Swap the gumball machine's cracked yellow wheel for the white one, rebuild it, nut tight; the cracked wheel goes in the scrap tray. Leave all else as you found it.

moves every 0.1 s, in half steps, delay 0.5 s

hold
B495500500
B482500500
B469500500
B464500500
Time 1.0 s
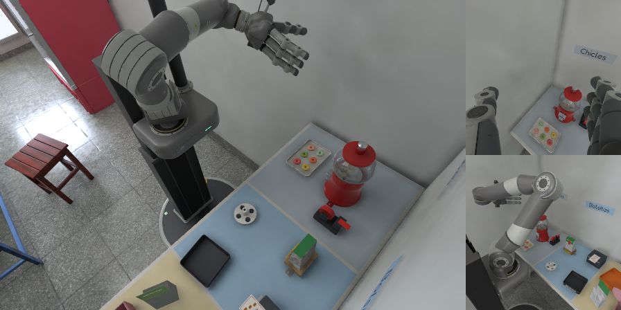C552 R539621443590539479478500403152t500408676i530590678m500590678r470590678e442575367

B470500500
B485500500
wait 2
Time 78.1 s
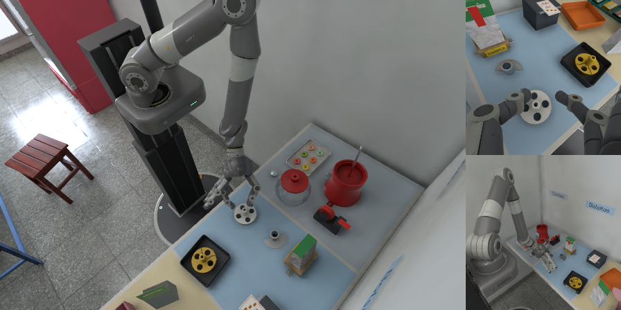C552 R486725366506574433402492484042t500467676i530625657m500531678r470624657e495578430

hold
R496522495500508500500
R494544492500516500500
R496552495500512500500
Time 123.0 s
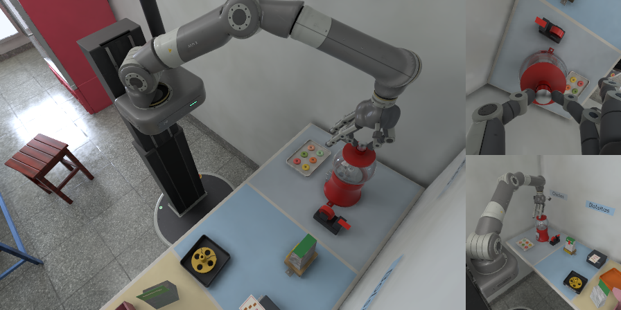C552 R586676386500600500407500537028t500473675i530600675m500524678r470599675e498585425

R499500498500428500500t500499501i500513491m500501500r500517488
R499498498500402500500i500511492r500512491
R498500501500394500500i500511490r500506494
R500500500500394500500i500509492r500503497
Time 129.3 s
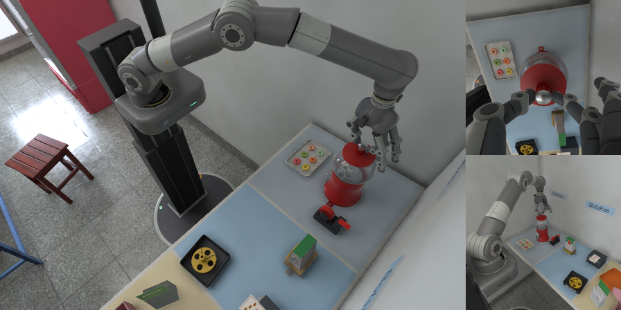C552 R586676386501600500537500407023t500476675i530595676m500522677r470595676e494582412

R500498500500602500500
R500498500500602500500
R500498500500604500500
R500498500500604500500
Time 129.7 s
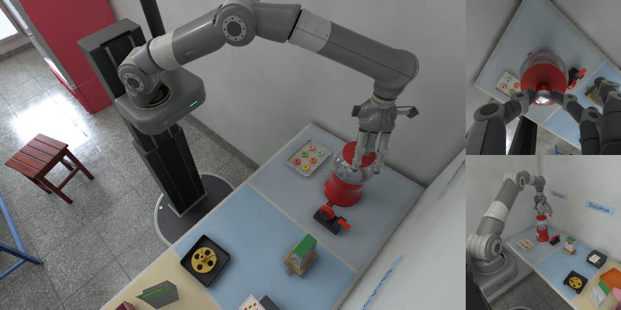C552 R586676386501600500461500408023t500476675i530595676m500522677r470595676e495582417

R498498501500606500500
R498500501500596500500
R500500500500556500500
R500498500500518500500
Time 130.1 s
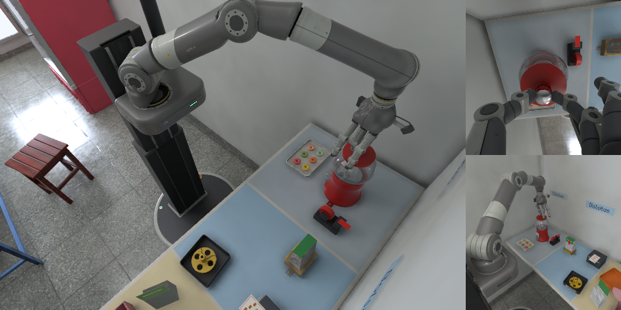C552 R586676386500600500407500463023t500476675i530595676m500522677r470595676e497584421

hold
hold
Rt500514495i500499500m500478492
Rt500504499i500499500m500493498
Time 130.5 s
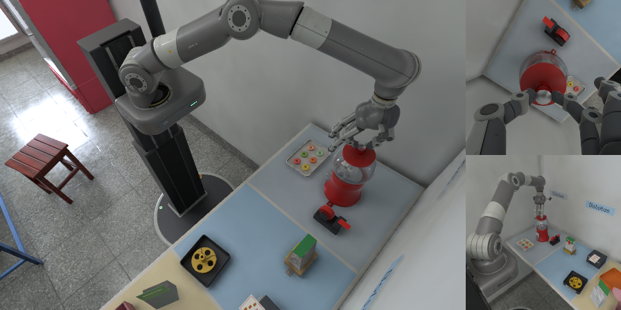C552 R586676386500600500406500534023t500476675i530595676m500522677r470595676e498585425

Rt500499500i500501500m500501500
Rt500498500i500501500m500502500
Rt500497500m500503500
Rt500496500m500503500
hold
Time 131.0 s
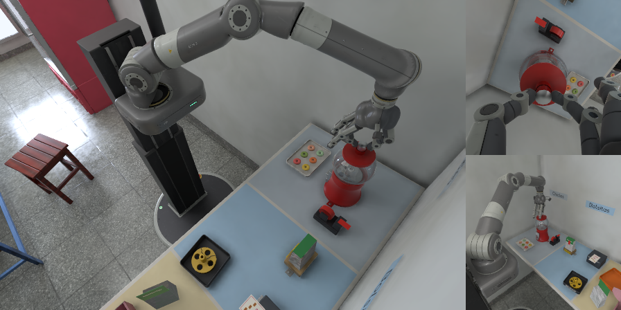C552 R586676386500600500407500537027t500474676i530595676m500524678r470595676e498585425

Ri500511494m500502500r500511494
Rt500498500i500517491m500502500r500517491
Ri500519489r500517491
R499500498500490500500i500516489r500516490
R499500498500450500500t500499500i500510492m500501500r500514489
R500500500500412500500i500508493r500511491
R500500500500396500500i500506495e488488476
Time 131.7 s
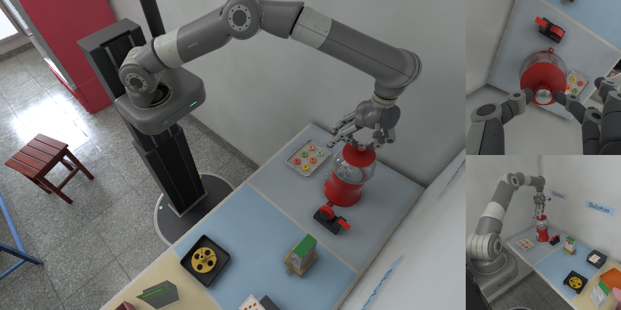C552 R586676386500600500407500537034t500470676i530601674m500528678r470599674e498585425

R498500501500394500500
R499498498500394500500i500502498
R500498500502394499500r500501499
R500498500502396499500
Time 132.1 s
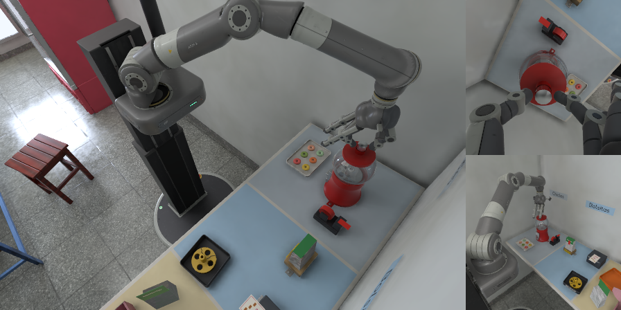C552 R586676386500600500401500512037t500469676i530620661m500529678r470619661e498585423

R499500498500398500500i500504497
R500500500500398500500i500503497
R500500500500398500500i500503497
R499500498500400500500
